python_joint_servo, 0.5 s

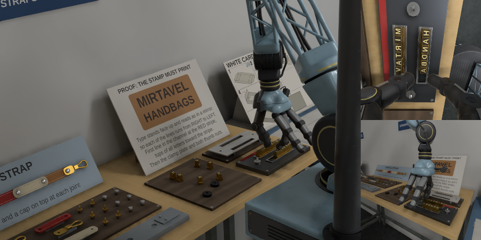R joints 4 33 -33 120 26 37 121, 521 -286 63, -5 -1 -100, -99 -9 5, 21, tips 0 -23 176, 30 123 158, 0 21 178, -30 121 160. Torso joints 508. Base. Camera -606 1072 809, 71 -61 -35, -67 -74 -6
arm.servo_j([0.063, 0.570, -0.577, 2.092, 0.448, 0.648, 2.110])
arm.gripper.move(0.021)
arm.move_thumb(0.000, -0.023, 0.176)
arm.move_index(0.030, 0.123, 0.158)
arm.move_middle(0.000, 0.021, 0.178)
arm.move_ring(-0.030, 0.121, 0.160)
torso.move(0.508)
base.move(0.000, 0.000, 0.000)

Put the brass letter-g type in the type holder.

arm.servo_j([-0.089, 0.583, -0.520, 2.030, 0.395, 0.669, 2.110])
arm.move_index(0.030, 0.124, 0.157)
arm.move_ring(-0.030, 0.125, 0.156)
